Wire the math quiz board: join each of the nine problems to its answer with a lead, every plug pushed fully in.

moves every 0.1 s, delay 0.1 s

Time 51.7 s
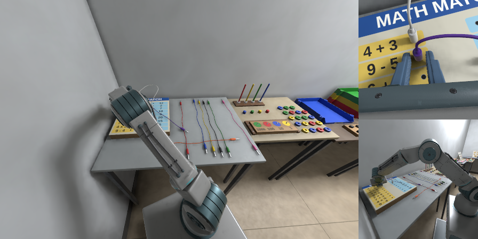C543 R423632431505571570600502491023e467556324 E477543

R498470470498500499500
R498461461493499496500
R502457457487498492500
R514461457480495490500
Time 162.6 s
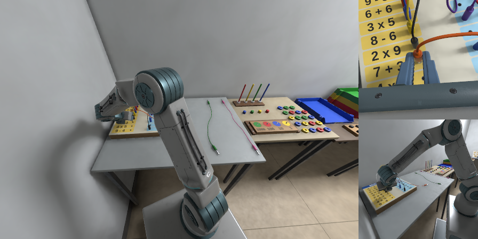C543 R427625389506574567600499491013e491536317 E477543

R500513499500500500500
R500515500
R500518500
R500517500
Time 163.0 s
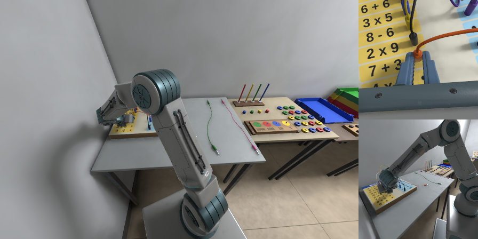C543 R427629390506573568600499491013e489538319 E477543

R500520500
R500519499
R500512499
hold
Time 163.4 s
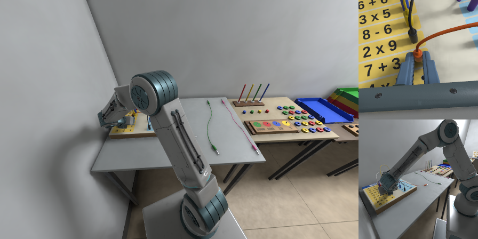C543 R427632390506572569600500491013e487539319 E477543

hold
R500506499
R500501499
R500499499
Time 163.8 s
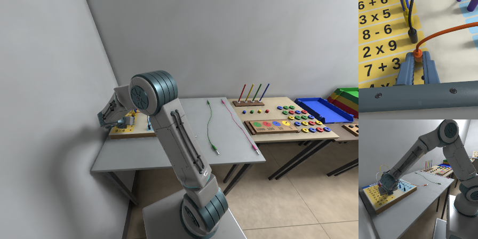C543 R427632390506573569600500491013e487538319 E477543

R500499499498500500510
hold
hold
hold
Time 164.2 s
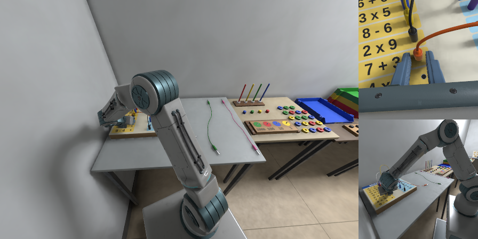C543 R427632389506574567600499491023e488538319 E477543

R501500501
hold
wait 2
R499495496e503499500
R499490491
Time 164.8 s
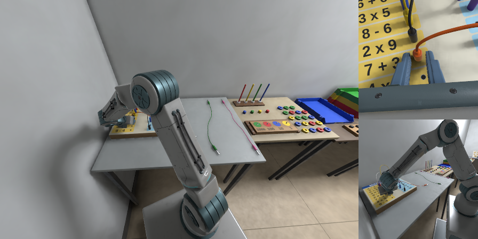C543 R427632389506574567600499491023e488538319 E477543

R498480482
R497471474
R497461465500499499500
R501458461500496496500
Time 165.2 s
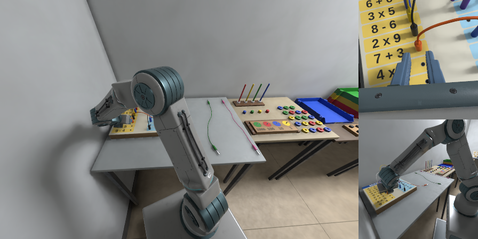C543 R426622381506574567600499491023e491534314 E477543

R513460461500490492500
R527466467500483488500
R541480480501479485500
R548493491501477483540
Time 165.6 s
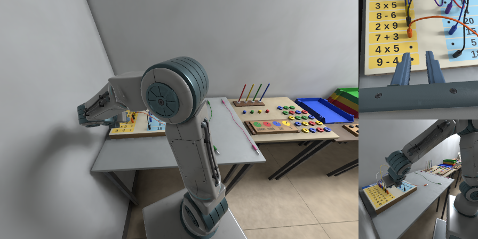C543 R433607366503573568599487509023e502526300 E477543

R550502499499478480540
R550504502496480478539
R546505502491485476500
R543503502487490475500
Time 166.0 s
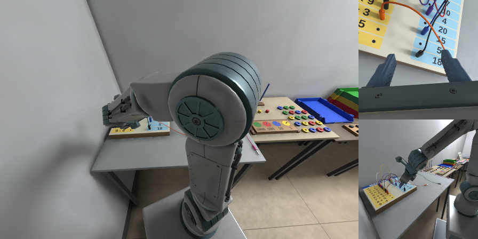C543 R454608366504574567584461538070e515521285 E477543

R543503502484493474500
R544503502482495475500
R546504502480496477500
R546504502478496479500
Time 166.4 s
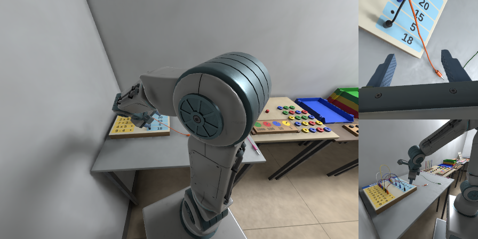C543 R472609367526582550562446557070e517521285 E477543

R544506502476495481500
R540507502474494484500
R537509502473494485500
R534511501473493486500
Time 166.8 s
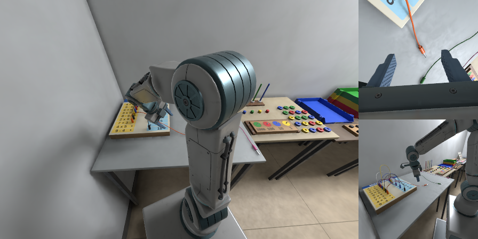C543 R489611367544587523544456579070e515522293 E477543

R530513501474493485500
R528515501475493484500
R528519501476493484500
R529523501477494485500e494517542
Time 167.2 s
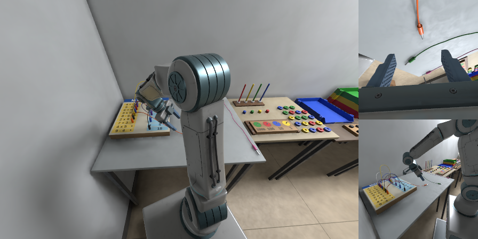C543 R502617368562579497528481594070e512526307 E477543

R529525500482496489500
R527526500488497493500
R521520498
R513514498
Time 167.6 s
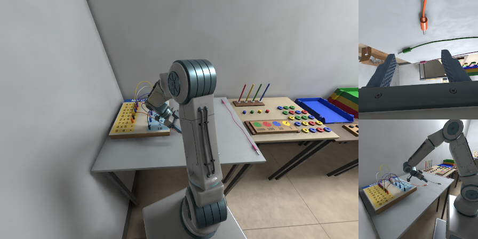C543 R513627368573567484521500598070e510532321 E477543

R506507499
hold
hold
hold
R501503502500500500460
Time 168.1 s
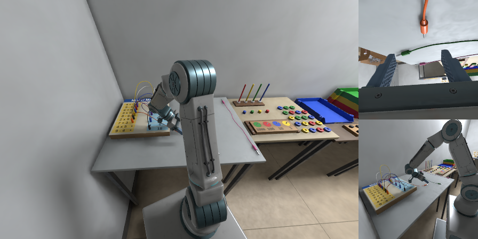C543 R516630368573567485521500598070e511533323 E477543

R503508503500500500460
R506516505500499500474
R508522506
R508524506500499500500
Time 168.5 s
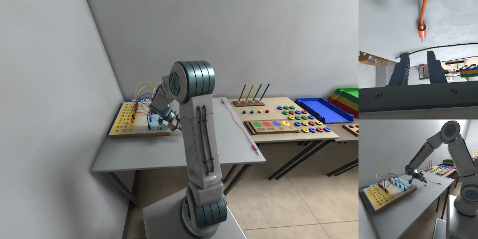C543 R517633369573567485520500598026e511534325 E477543

R505523504
R502517501
R500511500
R500505500
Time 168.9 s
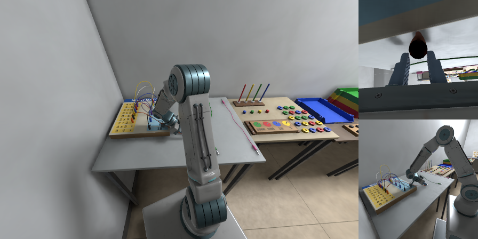C543 R519642371573567485520500598026e510538331 E477543

R500502500
hold
R500500500500499500474
hold
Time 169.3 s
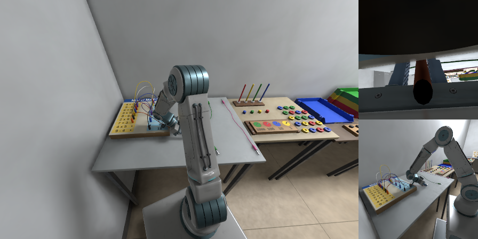C543 R519644371573567486519500598026e509539332 E477543

hold
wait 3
R499494503
R498487507500501501500
R497478511501501507500
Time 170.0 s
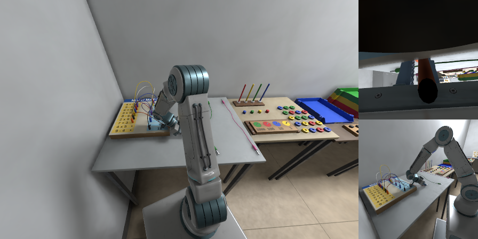C543 R519643371573567486519500598012e509538331 E477543

R496471514502500514500
R495463518504500522500
R492460522505500528500
R486465526506498531500
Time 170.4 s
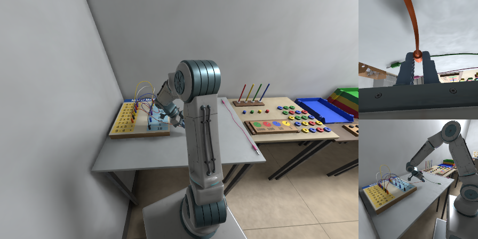C543 R517632377560579488519501598012e516532323 E477543

R479473528506497531500
R472484530505495531500
R467493531505493532500
R462500534504492532500
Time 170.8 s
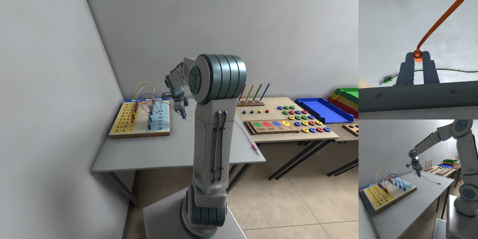C543 R509620388520598496515501599012e523528314 E477543

R458502537503492531500
R457505540502492531500
R457506540502492532500e528527541
R458507538501492532500
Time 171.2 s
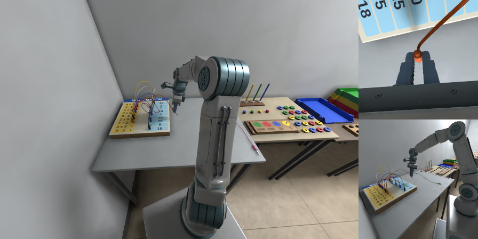C543 R492620403476597500503501600012e530533324 E477543

R458507536500493531500
R450507527499495524500
R443507517499497516500
R445505506499498508500
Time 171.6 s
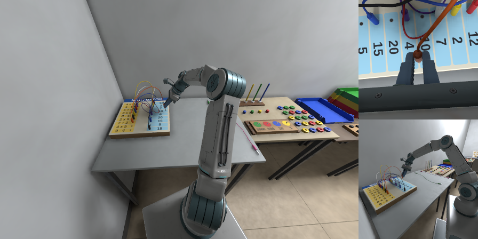C543 R474621417439579496493500600012e539547342 E477543

R457503500
R470501497
R480501497
R490501499
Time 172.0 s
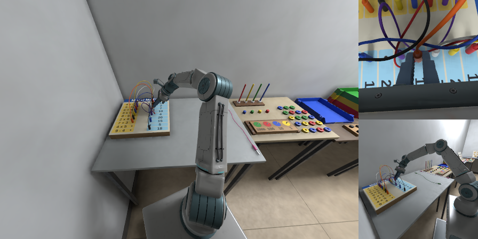C543 R456622419434575494491500600012e533552348 E477543

hold
hold
hold
hold
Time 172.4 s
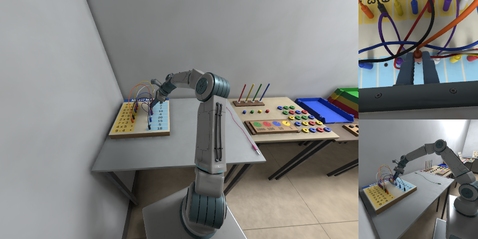C543 R453623418434575494491500600012e532552348 E477543

hold
hold
hold
R500501499500500501500
R500502499
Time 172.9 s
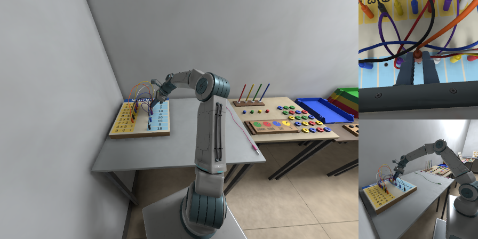C543 R453623418434575494491500600012e532552348 E477543

R500505500500500501500
R500507500
R500507500
R500504500
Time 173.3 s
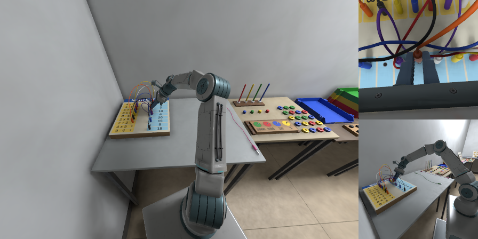C543 R453625418433574494491500600012e533553349 E477543

hold
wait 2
R500502500
R500505500
R500509500
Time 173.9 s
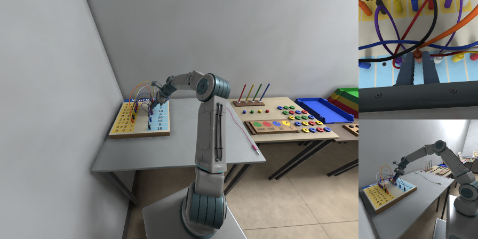C543 R453626418433574494491500600012e533553349 E477543

R500511500
R500511500
R500509500
hold
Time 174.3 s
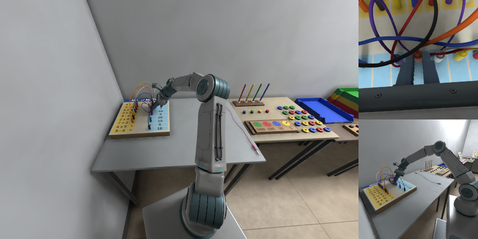C543 R453629418433574494491500600012e533555350 E477543

R500507500
hold
hold
R500506500500500499500
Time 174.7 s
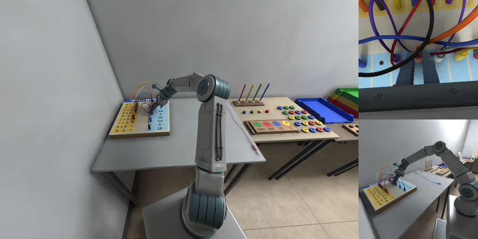C543 R453629418432573494491500600012e533555351 E477543

hold
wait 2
R500508500
hold
R500505500
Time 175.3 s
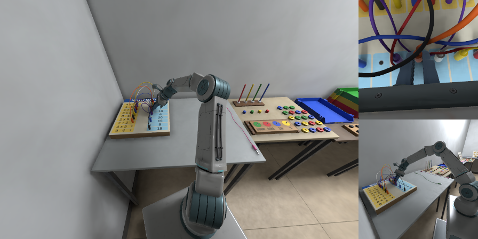C543 R453629418432573494491499600012e533555351 E477543

R500501500500500499510
R500500500500500499506
hold
hold
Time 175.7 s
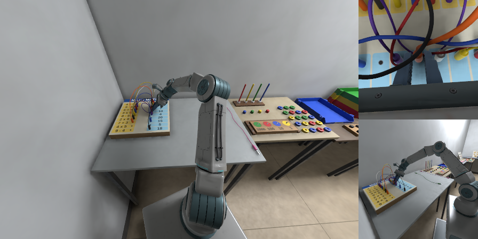C543 R453630418433574494491500600018e533555350 E477543

R501501501
R504503501
R506505500
R501507500
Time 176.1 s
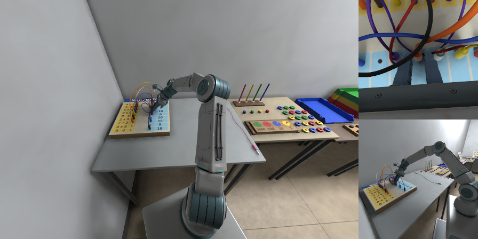C543 R454630418433574494491500600018e534555350 E477543

R494507499
R488505499
R485501499
R485500499
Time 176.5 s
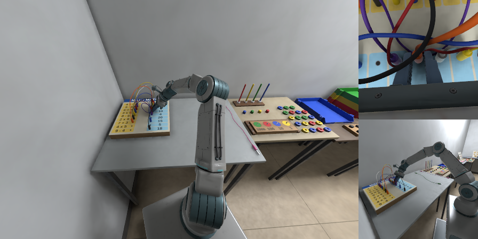C543 R452633418433574494491500600018e533556351 E477543

R488500499
R497499499
R503498499
R508496500
